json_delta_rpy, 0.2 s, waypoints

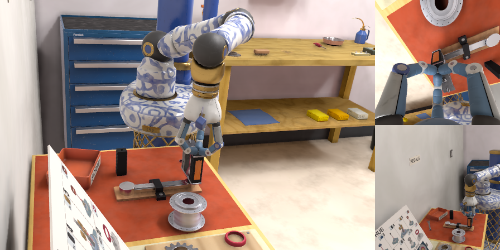R 538 246 117, 1 0 -100, -39 -92 0, 4, tips 0 -10 132, 9 5 132, -8 6 132. Base. Camera 1398 366 555, -91 -16 -39, -21 97 9

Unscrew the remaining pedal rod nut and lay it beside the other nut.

{"arm": {"position": {"x": 1.1, "y": -0.2, "z": -0.4}, "rotation": {"roll": 0.0, "pitch": 0.0, "yaw": 28.5}, "grip": 0.00, "thumb": {"thumb_x": 0.0, "thumb_y": 4.8, "thumb_z": -3.0}, "index": {"index_x": -8.0, "index_y": -4.0, "index_z": -6.0}, "middle": {"middle_x": 8.0, "middle_y": -5.0, "middle_z": -6.0}}, "base": {"forward": -0.1, "left": 0.0, "turn_left": 0.0}}
